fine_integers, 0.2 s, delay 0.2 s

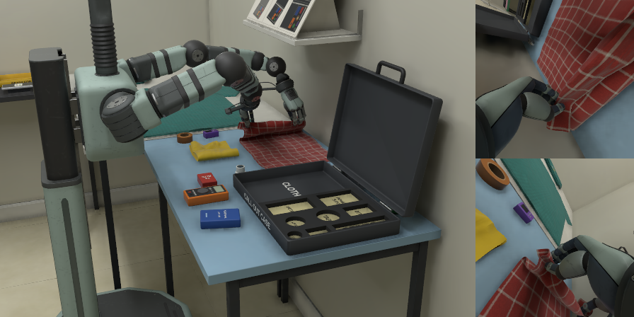R 516 138 867, 19 17 -97, 6 98 19, 0, tips 13 35 103, 18 47 105, 4 47 105, -10 42 103. L 686 121 861, 26 20 -94, -14 98 17, 0, tips 14 -35 103, 18 -48 105, 3 -47 105, -11 -44 102. Base. Camera -77 -1637 1484, 28 89 -37, 95 -31 -2
51579,13792,86707,1098,29460,2688,0,1301,3466,10310,1761,4685,10501,361,4669,10525,-1035,4232,10260,68606,12066,86140,-1602,28471,2776,0,1379,-3514,10263,1827,-4774,10453,325,-4702,10461,-1051,-4375,10247,0,0,0

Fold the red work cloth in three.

51648,12025,85169,934,29456,3451,0,1305,3849,10175,1732,4305,10368,384,4504,10464,-1035,4219,10257,68648,10607,84859,-1281,28360,3331,0,1425,-4712,9758,1751,-3998,10152,366,-4360,10327,-1052,-4412,10247,8,0,0
